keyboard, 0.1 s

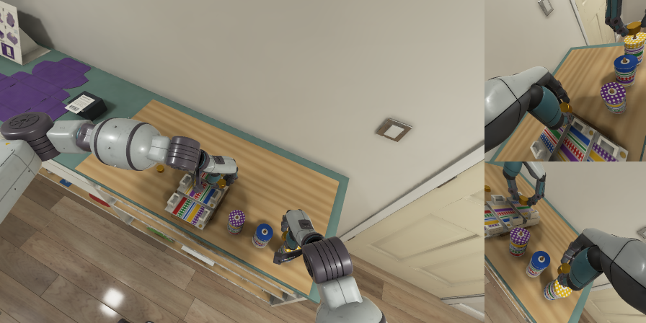R 224 733 226, 0 100 0, 7 0 100, 24, tips 21 35 153, 30 80 155, 6 79 154. L 6 748 416, 0 100 1, -88 1 -47, 24, tips 21 -34 153, 30 -78 154, 6 -78 154. Base. Camera 944, 9 82 57, 99 -10 0

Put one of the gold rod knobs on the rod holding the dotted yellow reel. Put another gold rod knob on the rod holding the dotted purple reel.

R> d10 s5 x15 L> d11 r3 s20 e2 x15
